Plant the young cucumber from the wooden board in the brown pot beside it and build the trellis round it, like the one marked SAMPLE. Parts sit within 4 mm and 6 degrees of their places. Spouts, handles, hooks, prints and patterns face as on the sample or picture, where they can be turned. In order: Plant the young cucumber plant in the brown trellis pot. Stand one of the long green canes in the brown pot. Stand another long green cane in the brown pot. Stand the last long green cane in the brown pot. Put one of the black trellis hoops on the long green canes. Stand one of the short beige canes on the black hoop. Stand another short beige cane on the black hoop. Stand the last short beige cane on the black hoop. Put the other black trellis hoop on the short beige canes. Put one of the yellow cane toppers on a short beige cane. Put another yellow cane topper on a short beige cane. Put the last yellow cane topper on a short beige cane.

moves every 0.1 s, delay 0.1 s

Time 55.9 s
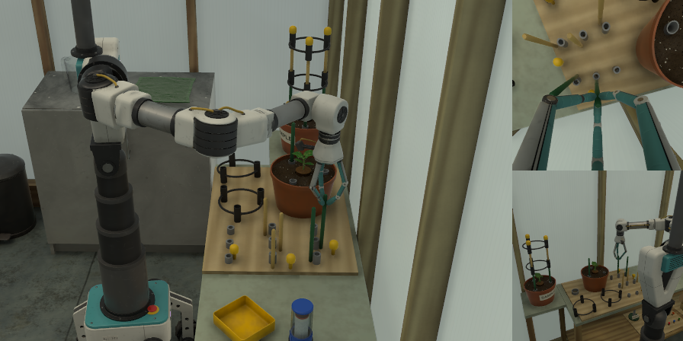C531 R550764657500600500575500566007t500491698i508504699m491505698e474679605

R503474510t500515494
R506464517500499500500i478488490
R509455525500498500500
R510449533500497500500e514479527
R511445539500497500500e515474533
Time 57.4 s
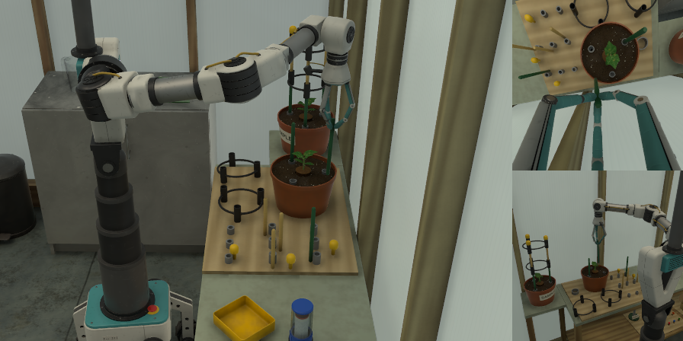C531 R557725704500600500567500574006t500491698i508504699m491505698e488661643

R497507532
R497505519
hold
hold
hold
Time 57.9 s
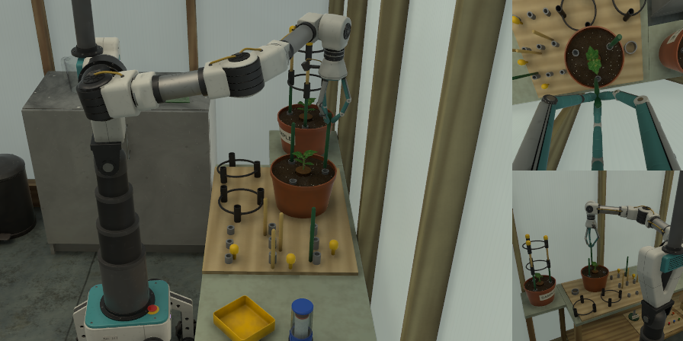C531 R557728716500600500566500575006t500491698i508504699m491505698e489663653

hold
R498504501502500498500i477488488m523487489
R497508500503500497500t500515494i476487488
R497512500503500497500e501505488
R498513500
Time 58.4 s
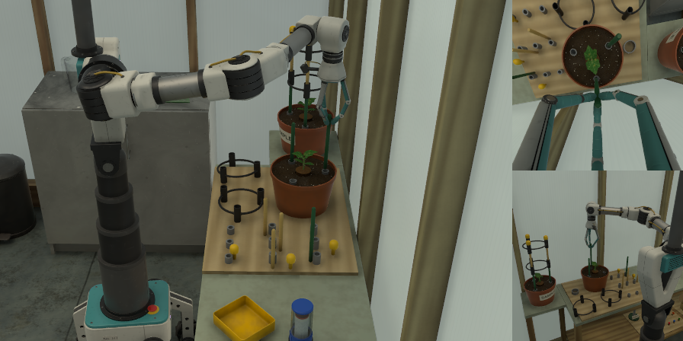C531 R557730716502600502566497575006t500491698i508504698m491505698e489664651

R498515501
R498517501
R498519501
R498523501
R498529501
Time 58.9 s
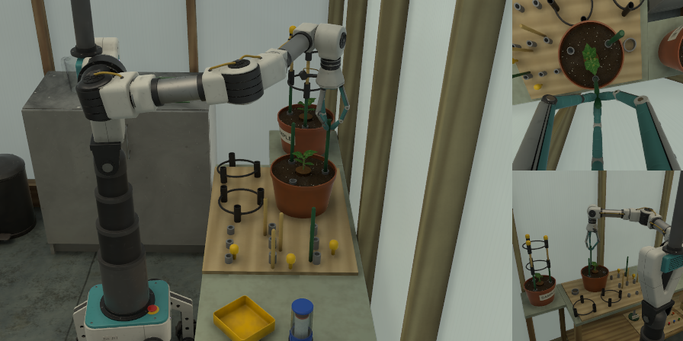C531 R557734716504600504566495575006t500491697i508504698m491505698e489666648

R499533501t500516494
R500534501
R499531500
R498530500
R498529500
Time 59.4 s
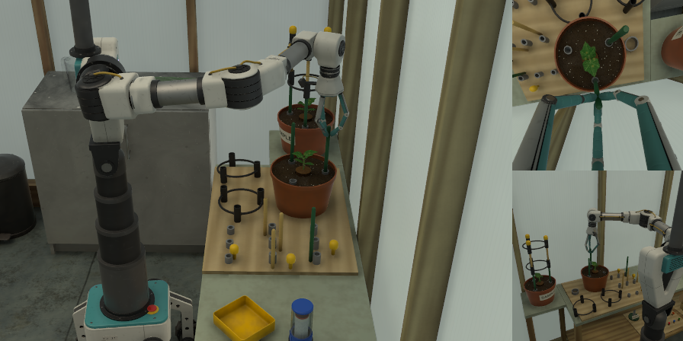C531 R557741717504600504566494575006t500492697i508504698m491505698e490670648

R498529500e501511499
R499528500
R498524499
hold
hold
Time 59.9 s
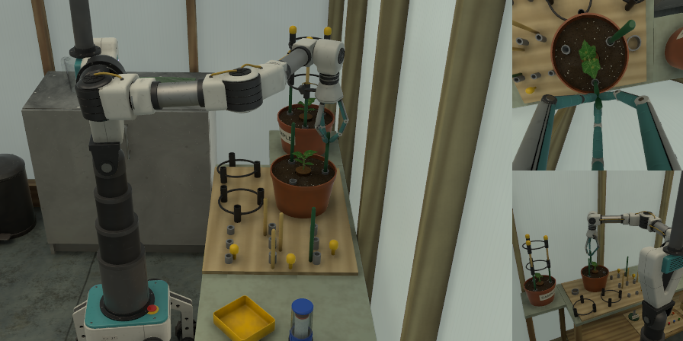C531 R557746717504600504566494575005t500492697i508504697m491505697e490672648

hold
R498511500t500508498i488493496m512493496
R498506500t500499500i500500501m500500501
R499502500i501500500m499500500
R499497500t500498500i501500500m499500500
R498491501t500498500i501501499m499501499
R497490501t500498500m499501500
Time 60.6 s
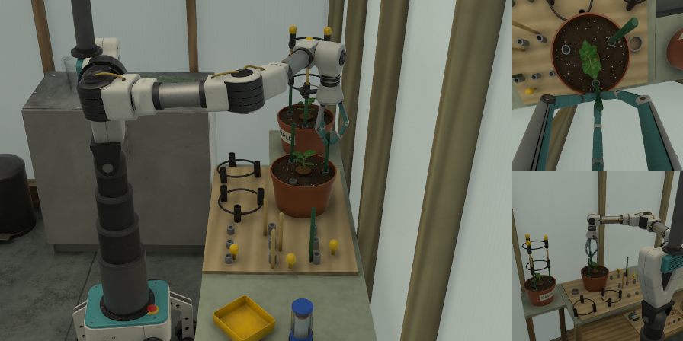C531 R557748716503600503566496575010t500490697i511506698m489506698e490672648

R498489501
R499487501499500501500t500500499
R499480502498500502500t500501500
R499475503497500502500
R500475503
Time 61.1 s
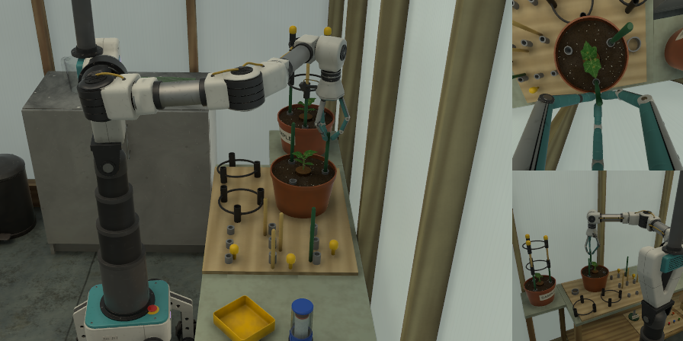C531 R557743716502600503566497575013t500489696i512507698m488507698e490670649

R500479502498500501500t500498501i502501501m499501500
R499486501t500495502i503502501m497501501
R499491501t500495502i503502501m497501501
Rt500496501i502501501
Rm498501501
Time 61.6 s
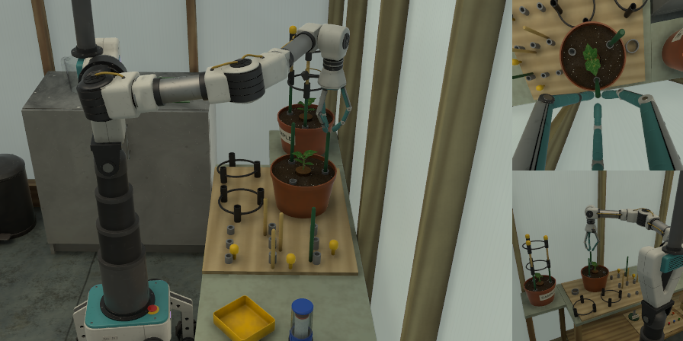C531 R557736717500600500566499575019t500485699i514508699m486508699e490667652

Rt500498501
Ri501500500
Rt500502500i498499500m503499500
Rt500506500i496498500m505497500
R499499501499500500500
Rt500505500i496498500m505497500
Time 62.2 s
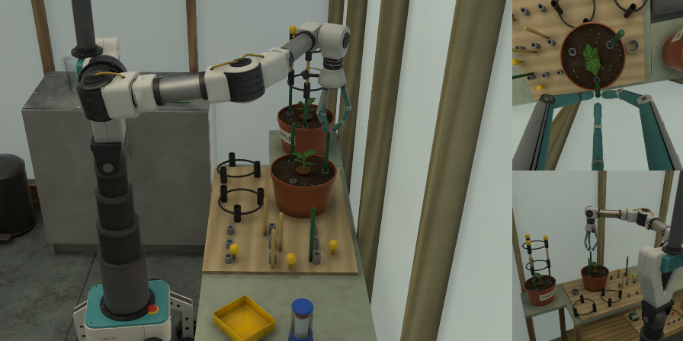C531 R557735717500600500566500575015t500486700i512507699m488507700e490667653

R498500501t500505500i496498500m505497500
R498503501t500505500i496498500m505497500
R498507501t500505500i496498500m505497500e501502502
R499510501t500505500i496497500m505497500
R499511501t500504500i496497500
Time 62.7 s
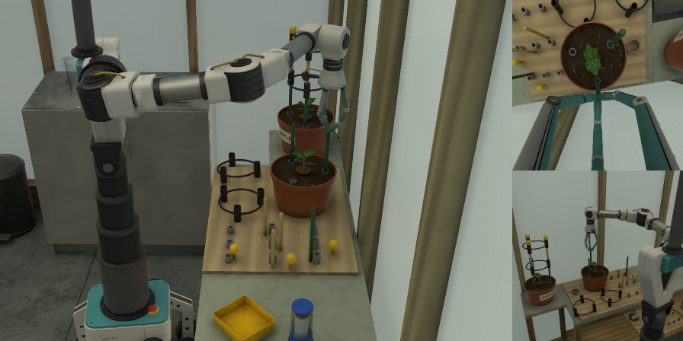C531 R557737717500600500566500575001t500494700i507504699m495503700e490667653

R498511501t500502500i499499500m502498499
R498514500t500509496i491495496m511494495
R498518500500500501500
R499520500
R499520500
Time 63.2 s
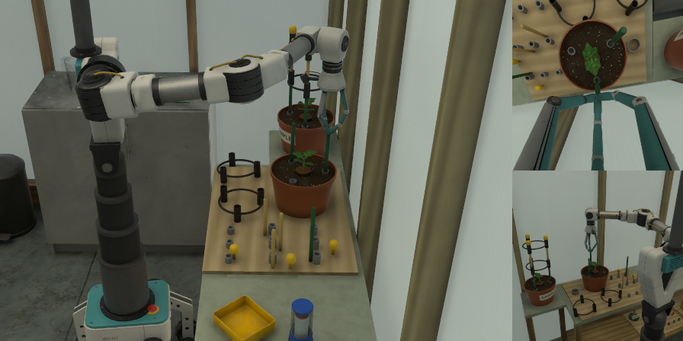C531 R557738717501600500566499575000t500495699i506504699m495503699e490668653

hold
hold
R499514501t500506499m510493497
R499509501t500498500i498498499m502497499
R499504501t500483501i511506500m488506500
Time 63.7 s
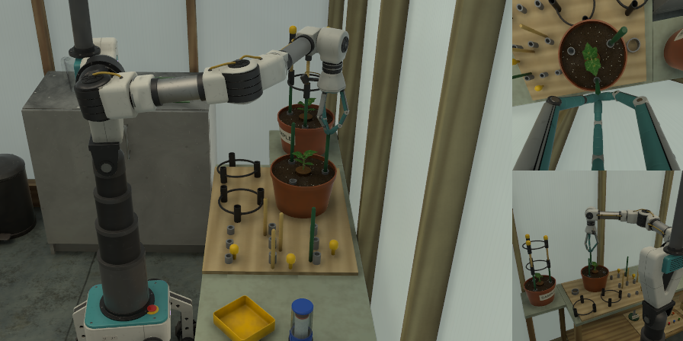C531 R557738717501600500566499575000t500496699i507504699m495504699e490668653

R498500501t500476501i520511501m478512501
Rt500476501i521513501m477513501
R497491501t500488500i512507500m487508500
R496488501i504502500m496502500
R498483500
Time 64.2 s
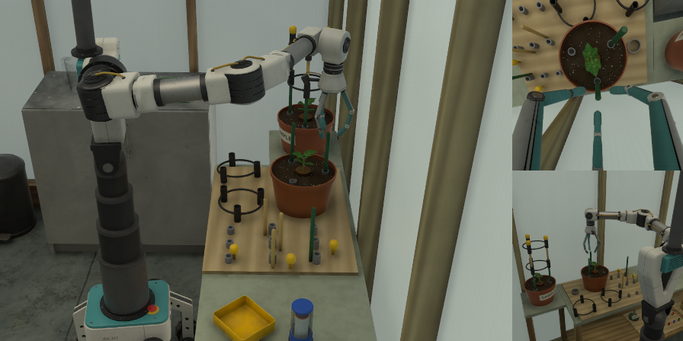C531 R557739717500600500566500575053t500468700i529517699m471517699e490668653

R498475498
R497469494i499500500e497485497
R495470485e497485489
R493475475e495485478
R491483465500499500500
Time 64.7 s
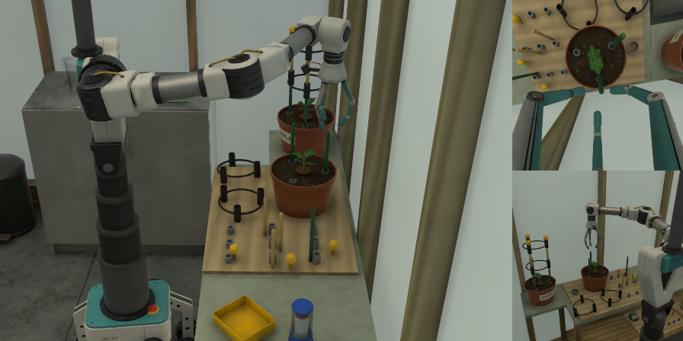C531 R557729714500600500566500575053t500468699i528516699m471516700e489664652

R489491456
R488499447
R486507440500499500500
R485514437e484510441
R485519437500498501500e482512444
